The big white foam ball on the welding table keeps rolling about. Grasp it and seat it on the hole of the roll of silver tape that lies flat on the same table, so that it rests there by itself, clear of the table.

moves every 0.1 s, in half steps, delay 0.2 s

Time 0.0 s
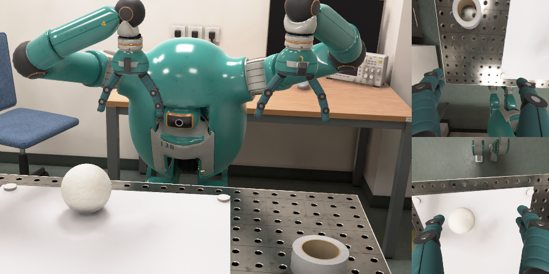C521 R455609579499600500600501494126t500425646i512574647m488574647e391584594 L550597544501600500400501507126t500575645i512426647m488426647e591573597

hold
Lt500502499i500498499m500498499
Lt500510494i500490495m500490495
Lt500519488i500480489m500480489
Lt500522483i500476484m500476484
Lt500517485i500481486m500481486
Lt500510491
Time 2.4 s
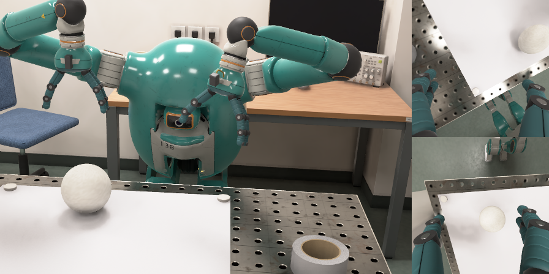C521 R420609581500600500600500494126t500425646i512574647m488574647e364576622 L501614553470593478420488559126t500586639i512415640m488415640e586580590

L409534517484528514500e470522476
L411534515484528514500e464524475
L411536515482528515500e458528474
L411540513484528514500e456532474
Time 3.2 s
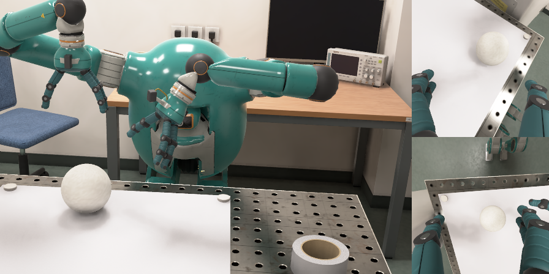C521 R420609581500600500600500494126t500425646i512574647m488574647e364576623 L458631559441577476458495590126t500587638i512414639m488414639e567593578

L454528501491516509500
L469522498493512507500
L486512498
L496504499
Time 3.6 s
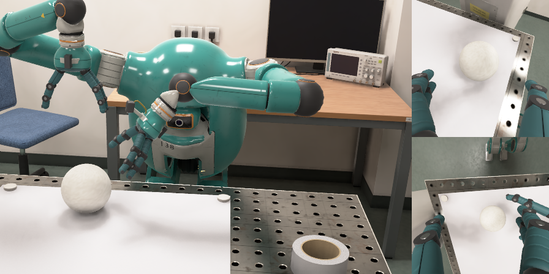C521 R420609581500600499600500494126t500425646i512574647m488574647e364576623 L448636560433572479469499595126t500587638i512414639m488414639e561600576

hold
hold
L486514488t500493504i500508505m500508505
L469532478i500510506m500510506
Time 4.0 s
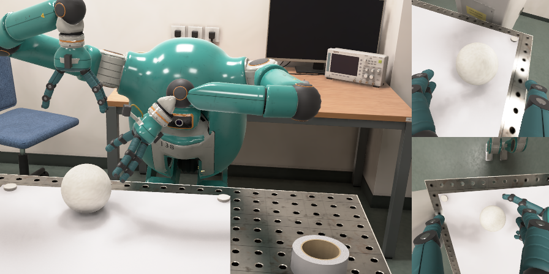C521 R420609581500600499600500494126t500425646i512574647m488574647e364576623 L447637559432571479470500596126t500587638i512414639m488414639e561601576

L452550475t500494504i500504503m500504503
L444558476t500496502i500504502m500504502
L451554483t500497502i500503502m500503502e447526495
L462540487t500500499i500501501m500501501
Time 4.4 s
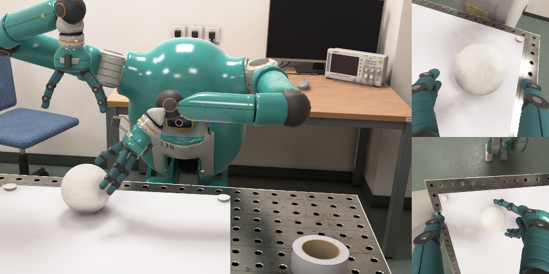C521 R420609581500600500600500494126t500425646i512574647m488574647e364576623 L437647554433571480471499596126t500580643i512421644m488421644e551607574

L475526492t500497501i500503501m500503501
R502500500 L483518494t500499500i500501500m500501500
L492510497t500495503i500504502m500504502
Lt500499501i500500501m500500501
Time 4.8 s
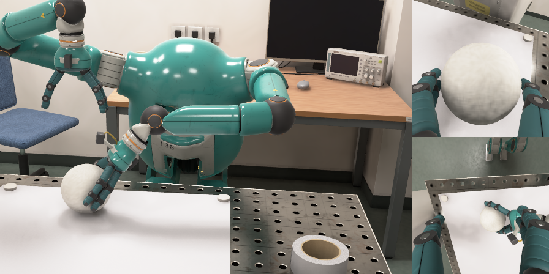C521 R420609581500600499600500494126t500425646i512574647m488574647e364576623 L431654552433571479470500596126t500577644i512425645m488425645e545610574

hold
Lt500497500i500505500m500505500
Lt500495500i500506500m500506500
Lt500494501i500505500m500505500
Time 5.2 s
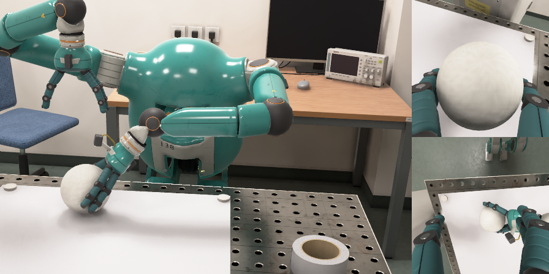C521 R420609581500600499600500494126t500425646i512574647m488574647e364576623 L431654552433571479470500596126t500575645i512426647m488426647e545611574

Lt500495500i500505500m500505500
Lt500496500i500505500m500505500
Lt500497500i500505500m500505500
Lt500502500i500499500m500505500
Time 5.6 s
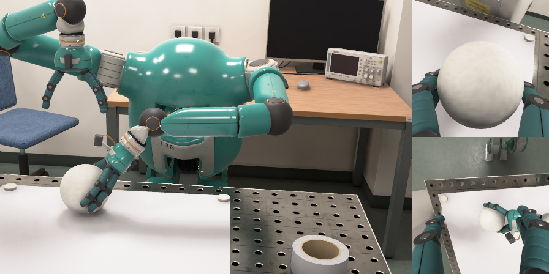C521 R420609581500600499600500494126t500425646i512574647m488574647e364577623 L431654552433571479470500596116t500568645i512434646m488435647e545611574

Li500499500m500505500
Lt500498501i500503501m500501500
Lt500491502i500507501m500503501
Lt500486503i500510502m500506502
Lt500487503i500510502m500509502
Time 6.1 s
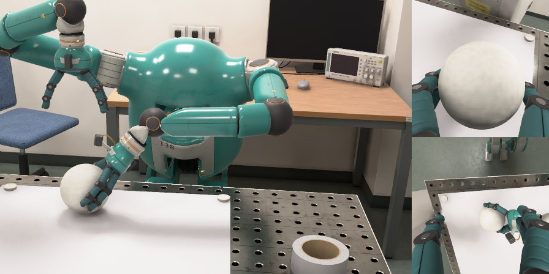C521 R420609581500600499600500494126t500425646i512574647m488574647e364577623 L431654552433571479470500596117t500569645i512435647m488437646e545611574

Lt500488502i500512502m500510502
hold
hold
L504484497500496498500
L511468494502494498500
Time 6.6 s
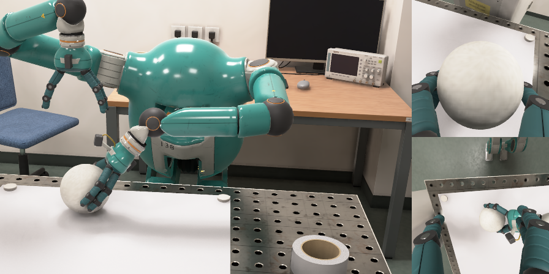C521 R420609581500600499600500494126t500425646i512574647m488574647e364577623 L431654552433571479470500596113t500566646i512435647m488437647e545611574

L529456488504490497500
R500500500 L550454481505486495500
L570456470507484493500
L584462464509482491500
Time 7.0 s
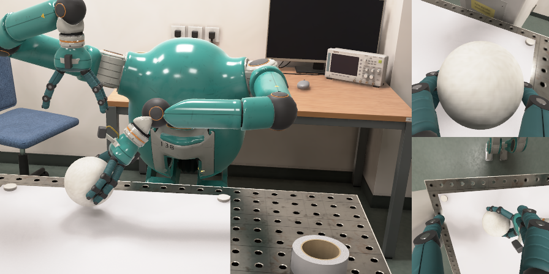C521 R420609581500600499600500494126t500425646i512574647m488574647e364577623 L437646549436573476463498593113t500566646i512435647m488437647e549605574

L589466461509480491500
L591472461507480493500
L595480460507480493500e561474516
L595484458509480493500
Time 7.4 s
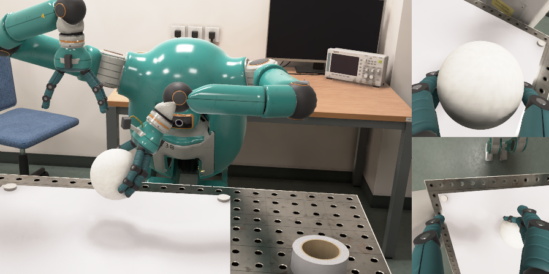C521 R420609581500600499600500494126t500425646i512574647m488574647e364577623 L456638541444578472450496587113t500566646i512435647m488437647e562599576

L595484458509480491500
L595486458509480491500
L595488458507482491500
L595492458507482493500
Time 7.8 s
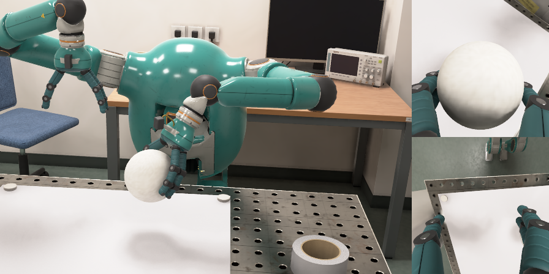C521 R420609581500600499600500494126t500425646i512574647m488574647e364576623 L477635533453583469437494578113t500566646i512435647m488437647e573595580

L597494458509480493500
L597496458509480491500
L595496458507480491500e526488514
L595496458507480491500e522488515
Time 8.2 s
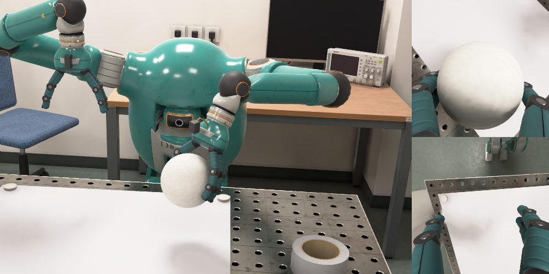C521 R420609581500600499600500494126t500425646i512574647m488574647e364576623 L499634524462587468427493568113t500566646i512435647m488437647e582594584

L595498458507480491500e520492513
L597502458509480491500e516492512
L595500456507480493500
L595500456507480493500
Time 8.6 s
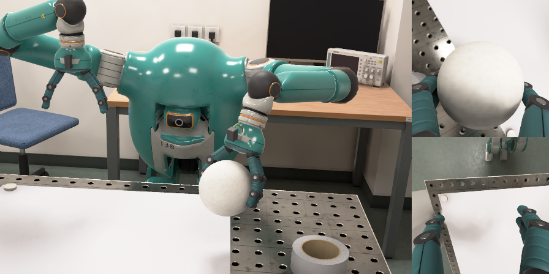C521 R420609581500600500600500494126t500425646i512574647m488574647e364576623 L520634515473591469417494555113t500566646i512435647m488437647e587592587

L597504458507480491500
L597506458507480491500
L595510458507480491500
L593512458507480491500
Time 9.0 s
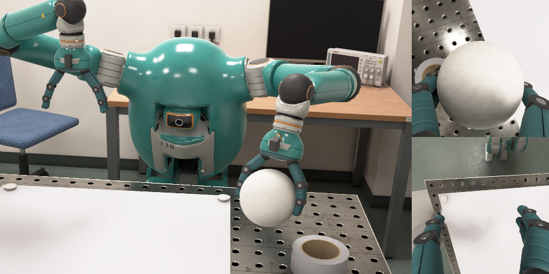C521 R420609581500600499600500494126t500425646i512574647m488574647e364576623 L541634506482594471410496542113t500566646i512435647m488437647e587592588

L583514462507482491500
L568516468505484493500
L547516477503488495500
L530514486501492496500
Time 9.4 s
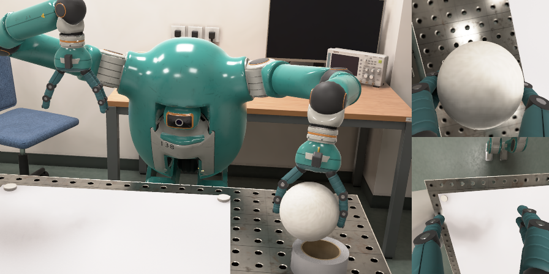C521 R420609581500600499600500494126t500425646i512574647m488574647e364576623 L559637498491596474405499530113t500566646i512435647m488437647e583593585

L515508494
hold
L500500500
hold
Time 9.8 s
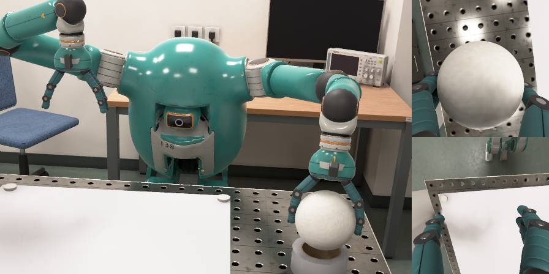C521 R420609581500600499600500494126t500425646i512574647m488574647e364576623 L563639496493596475404500526113t500566646i512435647m488437647e582594584

hold
L500504500
L498510502
L499512504
L499510504
L499508504
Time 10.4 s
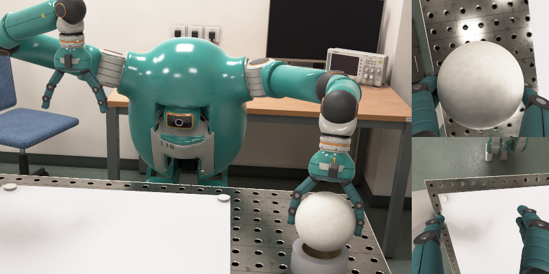C521 R420609581500600499600500494126t500425646i512574647m488574647e364576623 L563641497493596475404500526113t500566646i512435647m488437647e582594584

L499510504
L500512502
L500512500
L500512500
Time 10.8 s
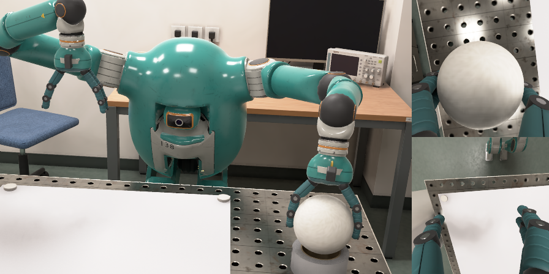C521 R420609581500600499600500494126t500425646i512574647m488574647e364576623 L563643497493596474404500526113t500566646i512435647m488437647e584595585

L498512500
L500508500
L500500500
hold
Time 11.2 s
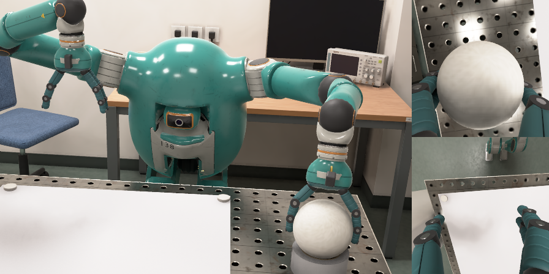C521 R420609581500600499600500494126t500425646i512574647m488574647e364576623 L563645497493596474404500526112t500566646i512435647m488437647e584596585

hold
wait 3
Lt500491502i500511502m500508501
Lt500496501i500504501m500503501
Lt500501500i500499500m500499500
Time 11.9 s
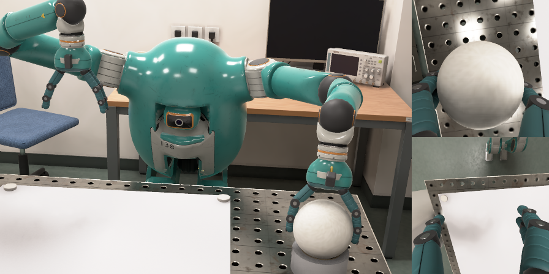C521 R420609581500600499600500494126t500425646i512574647m488574647e364576623 L563645497493596474404500526117t500568645i512433646m488435647e584596585

Lt500502500i500498500m500498500
Lt500503500i500497500m500497500
Lt500503500i500497500m500496500
Lt500505500i500495500m500494500
Lt500503500i500497500
hold
Lm500499500
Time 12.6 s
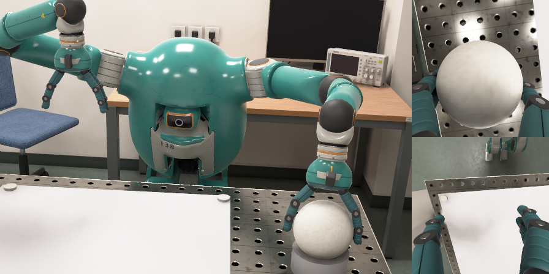C521 R420609581500600499600500494126t500425646i512574647m488574647e364576623 L563645497493596474404500526126t500573645i512428646m488428647e584596585

Lt500501500i500499500m500499500
L501490504t500509496i500491496m500490496
L501476506t500514493i500487493m500486493
L503456510
L504440514
L505426518
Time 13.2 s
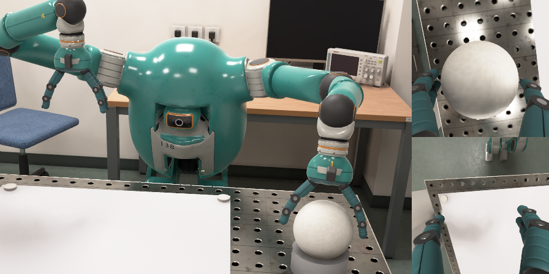C521 R420609581500600500600500494126t500425646i512574647m488574647e364576623 L563638499493596474404500526126t500586639i512416640m488415641e585594586

L505420518
L504416516i500499500
L504416516
L502430512
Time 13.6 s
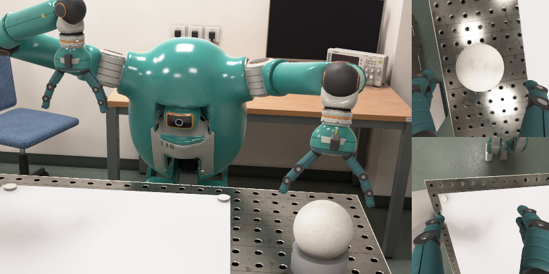C521 R420609581500600500600500494126t500425646i512574647m488574647e364576623 L564621503493596474404500526126t500587638i512414639m488414640e585587588

L503446508
L501468504
L500488502
hold
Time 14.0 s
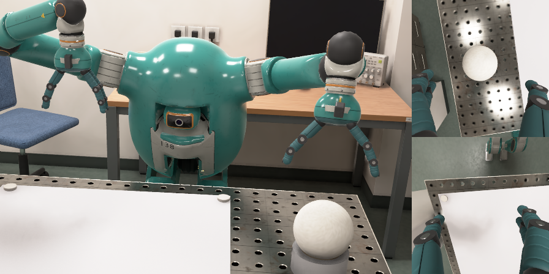C521 R420609581500600499600500494126t500425646i512574647m488574647e364576623 L565611504493596474404500526126t500587638i512414639m488414640e583581588

hold
hold
hold
hold
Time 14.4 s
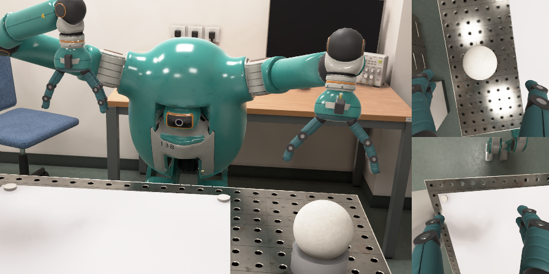C521 R420609581500600499600500494126t500425646i512574647m488574647e364576623 L565611504493596475404500526126t500587638i512414639m488414640e583581588

hold
hold
hold
hold
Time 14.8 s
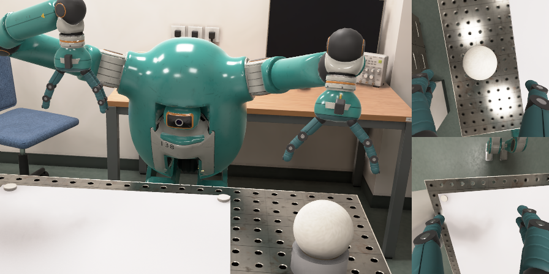C521 R420609581500600499600500494126t500425646i512574647m488574647e364576623 L565611504493596475404500526126t500587638i512414639m488414640e583581588

done
